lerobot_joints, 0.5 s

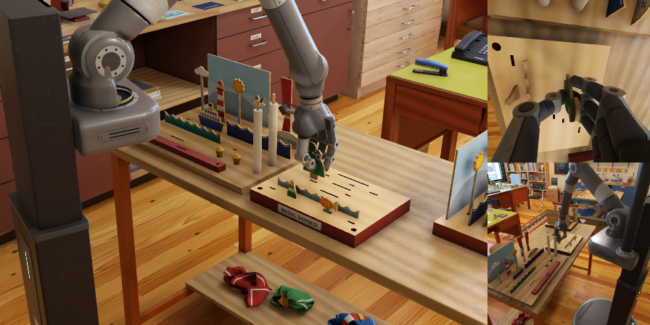R joints 1 45 -11 110 29 24 -63, 602 -70 96, 15 5 -99, 94 29 16, 0, tips 0 -12 175, 30 10 177, 0 9 178, -30 9 178. Torso joints 873. Base. Camera -412 -1423 917, 45 77 -44, 86 -50 0
{"j1.pos": 0.7, "j2.pos": 45.3, "j3.pos": -10.7, "j4.pos": 109.7, "j5.pos": 29.1, "j6.pos": 23.6, "j7.pos": -63.3, "grip.pos": 0, "thumb_x.pos": 0.0, "thumb_y.pos": -12.3, "thumb_z.pos": 175.0, "index_x.pos": 30.3, "index_y.pos": 9.9, "index_z.pos": 177.4, "middle_x.pos": 0.0, "middle_y.pos": 9.4, "middle_z.pos": 177.6, "ring_x.pos": -30.3, "ring_y.pos": 8.9, "ring_z.pos": 177.9, "t1.pos": 873.5, "forward.pos": 0.0, "left.pos": 0.0, "turn_left.pos": 0.0}

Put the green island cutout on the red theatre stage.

{"j1.pos": 1.3, "j2.pos": 46.4, "j3.pos": -9.7, "j4.pos": 109.6, "j5.pos": 29.9, "j6.pos": 22.2, "j7.pos": -63.3, "grip.pos": 0, "thumb_x.pos": 0.0, "thumb_y.pos": 16.7, "thumb_z.pos": 159.0, "index_x.pos": 30.3, "index_y.pos": -4.7, "index_z.pos": 170.5, "middle_x.pos": 0.0, "middle_y.pos": -5.9, "middle_z.pos": 170.6, "ring_x.pos": -30.3, "ring_y.pos": -7.2, "ring_z.pos": 169.9, "t1.pos": 873.5, "forward.pos": -0.1, "left.pos": 0.0, "turn_left.pos": 0.0}
